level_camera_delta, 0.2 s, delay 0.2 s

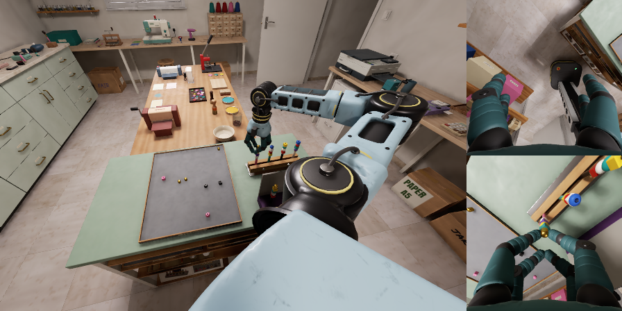R 93 462 488, -1 100 -3, 85 0 -53, 7, tips 18 -11 131, 19 13 131, -19 7 131, -19 -5 131. L -471 260 -136, 0 100 0, 58 0 81, 112, tips 19 66 131, 19 -66 131, -19 -66 131, -19 66 131. Base. Head -54 46. Camera 619, 0 72 70, 100 0 0

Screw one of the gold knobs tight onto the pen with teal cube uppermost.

R492501517501614500493t500504499i500491497m500493497r500507497 L500500500 B500500500
